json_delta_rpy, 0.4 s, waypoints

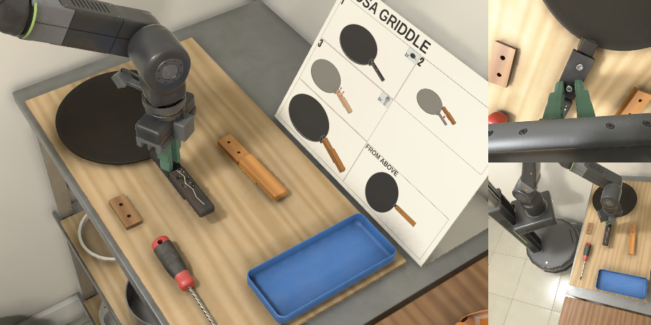R 472 -318 60, 0 0 -100, 100 5 0, 14. Camera -215 -880 996, 58 35 -73, 52 -86 0

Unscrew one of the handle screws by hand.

{"arm": {"position": {"x": 0.0, "y": -0.5, "z": 8.7}, "rotation": {"roll": 0.2, "pitch": -0.2, "yaw": -22.4}}}
